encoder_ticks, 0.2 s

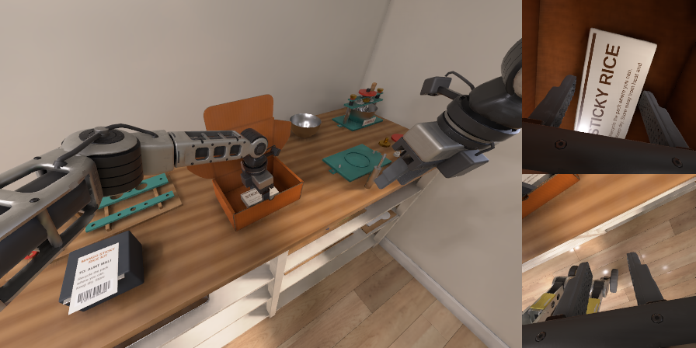R joints 121 72 -104 129 99 -82 41, 373 -244 246, 25 14 -96, 27 -96 -7, 41. L joints 82 5 -104 58 91 -68 -5, 536 6 18, 5 -7 -100, -85 -52 -1, 72. Torso joints 484. Base. Head 0 42. Camera 124 0 484, 74 0 -67, 0 -100 0
3420,2871,866,3515,3174,1120,2518,41,2979,2108,860,2704,3085,1279,1989,72,484,0,0,2048,2049,2527

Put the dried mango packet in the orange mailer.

3425,2870,869,3513,3180,1115,2517,41,3053,2138,871,2773,3123,1231,2015,72,481,0,0,2048,2049,2527
